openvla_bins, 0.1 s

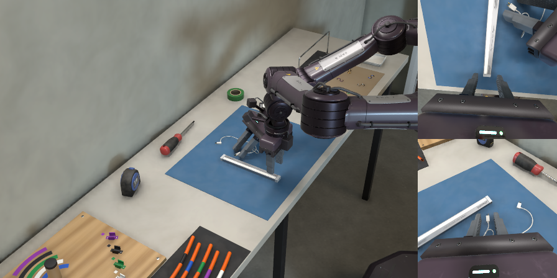R 96 37 1629, -63 76 19, -43 -54 73, 28. L 191 74 1508, 4 79 61, 56 -52 64, 42. Camera 1038, -4 -79 -61

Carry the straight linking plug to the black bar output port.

128 128 128 128 128 128 65 128 128 128 128 128 128 98
